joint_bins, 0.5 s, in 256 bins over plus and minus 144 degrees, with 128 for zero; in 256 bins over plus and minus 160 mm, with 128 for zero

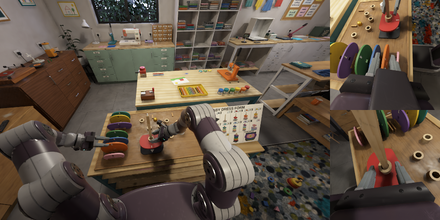R joints -5 16 55 85 -91 -46 -148, 452 9 113, 20 74 -65, 96 -26 0, 55. L joints 40 32 29 83 -133 -73 13, 428 296 164, 18 -77 -61, -96 -2 -27, 30. Torso joints 639. Base. Camera 24 -10 779, 71 -11 -69, -14 -99 0

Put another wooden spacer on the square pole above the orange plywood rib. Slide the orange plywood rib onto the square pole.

133 136 119 122 116 129 141 179 126 136 122 119 119 124 144 81 128 128 128 128
